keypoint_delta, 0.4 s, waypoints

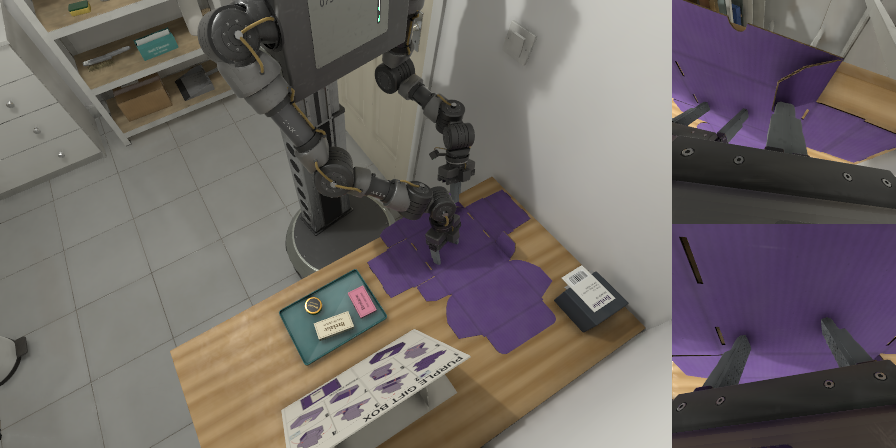R 274 1094 549, 23 95 -21, 69 0 73, 85. L 318 1052 714, 5 89 -45, 86 19 47, 0. Base. Camera 1851, -5 86 51, 100 6 0

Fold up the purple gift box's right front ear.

R453475512516498523471501457 L511458440555510551484516522 B500500500
